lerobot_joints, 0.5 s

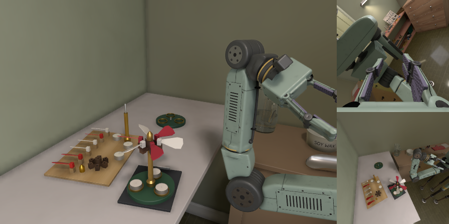R joints -22 68 5 109 -24 115 47, 383 138 1172, -93 9 -34, 31 70 -65, 49. Torso joints 588. Base. Camera 265 652 1362, 70 -60 -39, -65 -76 1
{"j1.pos": -21.6, "j2.pos": 67.5, "j3.pos": 5.2, "j4.pos": 109.1, "j5.pos": -24.3, "j6.pos": 115.2, "j7.pos": 46.9, "grip.pos": 41, "t1.pos": 587.8, "forward.pos": 0.0, "left.pos": 0.0, "turn_left.pos": 0.0}

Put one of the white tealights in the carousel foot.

{"j1.pos": 15.4, "j2.pos": 77.6, "j3.pos": -15.1, "j4.pos": 114.8, "j5.pos": -36.7, "j6.pos": 115.2, "j7.pos": 40.5, "grip.pos": 41, "t1.pos": 589.0, "forward.pos": 0.0, "left.pos": 0.0, "turn_left.pos": 0.0}
